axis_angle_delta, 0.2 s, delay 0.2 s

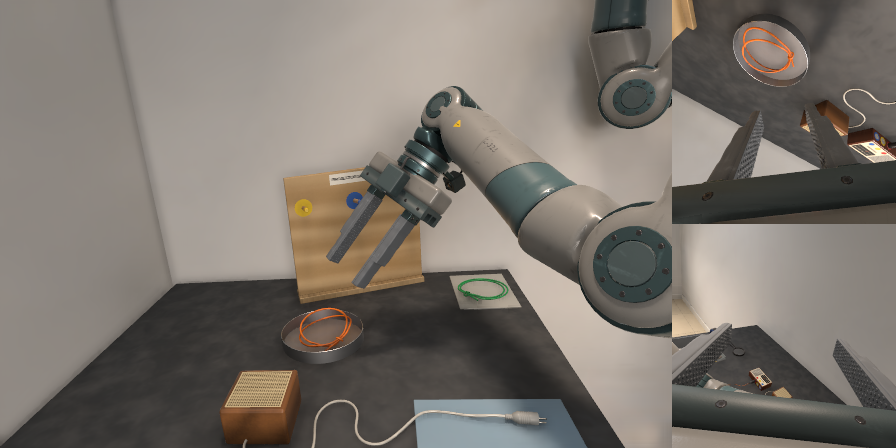R 447 101 629, 8 98 -17, 99 -6 11, 128. L 628 340 144, 38 53 -76, -92 13 -37, 54. Camera 187 762 392, 71 -65 -28, -69 -71 -10

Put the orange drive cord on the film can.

right position: 0.0 0.0 0.0; rotation: 0.28 -0.82 -0.50 0.1
left position: -0.2 -0.3 0.7; rotation: 0.47 0.88 0.07 0.3; gripper: 12.8
